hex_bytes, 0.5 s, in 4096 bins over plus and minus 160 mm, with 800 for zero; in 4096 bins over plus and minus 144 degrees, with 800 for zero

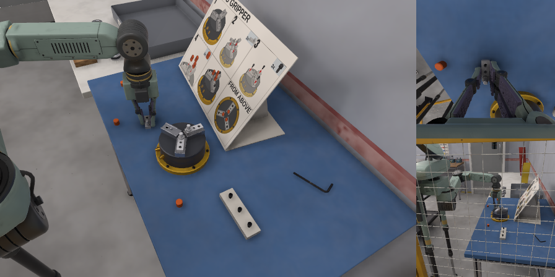R -156 579 580, 0 100 0, 98 0 21, 15. Camera 601, 3 75 66, 100 -4 0

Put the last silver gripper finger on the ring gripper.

77884B4E17FF800783FFF
